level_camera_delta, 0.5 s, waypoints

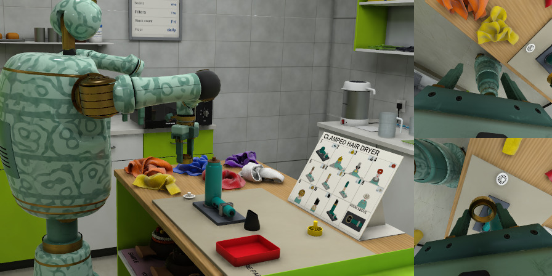R -67 453 1816, 0 100 0, 50 0 87, 57. L -281 360 2024, 0 100 0, 74 0 -67, 86. Base. Camera 647, 1 21 98, 100 -3 0

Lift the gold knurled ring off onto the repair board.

R471612506500558500486 L500501500500500500500 B500500500
